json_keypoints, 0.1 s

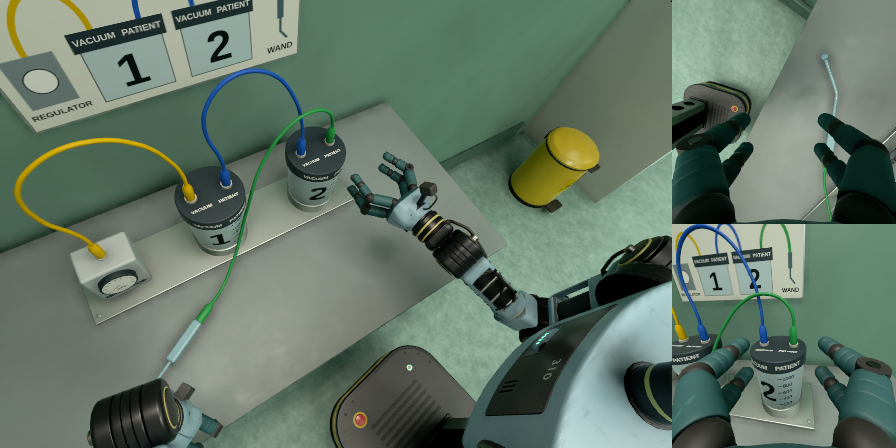R 519 -77 232, 100 1 -2, 1 -100 -3, 71, tips 18 -43 131, 19 43 131, -19 44 131, -19 -43 131. L 404 432 136, 1 0 -100, 95 32 1, 69, tips 19 43 131, 19 -43 131, -19 -43 131, -19 43 131. Base. Camera 299 326 831, 27 -40 -88, -67 -73 13
{"right": {"points": [399.4, -77.3, 234.7, 519.2, -31.3, 233.6, 519.6, -121.9, 230.5], "thumb": [18.3, -43.5, 131.0], "index": [18.6, 43.4, 131.0], "middle": [-18.6, 43.6, 131.2], "ring": [-18.6, -43.1, 130.9]}, "left": {"points": [403.4, 431.6, 256.1, 446.6, 445.7, 136.4, 361.9, 417.4, 135.8], "thumb": [18.7, 42.9, 131.0], "index": [18.6, -42.6, 131.0], "middle": [-18.6, -43.1, 131.1], "ring": [-18.6, 42.8, 131.0]}, "base": [0.0, 0.0, 0.000]}

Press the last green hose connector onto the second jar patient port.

{"right": {"points": [404.6, -78.2, 232.2, 524.3, -32.5, 230.7, 524.8, -122.5, 227.5], "thumb": [18.3, -43.3, 131.0], "index": [18.6, 43.0, 131.1], "middle": [-18.6, 43.2, 131.2], "ring": [-18.6, -42.7, 131.0]}, "left": {"points": [408.4, 430.8, 254.4, 451.1, 445.1, 134.5, 366.4, 416.7, 134.3], "thumb": [19.1, 43.5, 130.7], "middle": [-18.6, -43.5, 131.1], "ring": [-18.6, 43.7, 130.4]}, "base": [1.9, -0.4, 0.000]}
